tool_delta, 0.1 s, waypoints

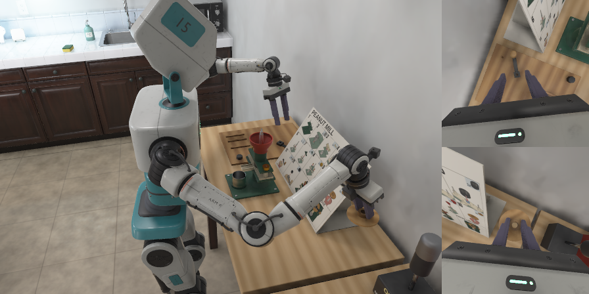R 416 759 764, 37 91 21, 49 0 -87, 30. L 257 782 1375, 21 95 -24, -74 -1 -67, 54. Base. Camera 924, -2 56 83, 100 3 0

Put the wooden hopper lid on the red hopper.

R532497432498500505470 L500500499500500500500 B500500500
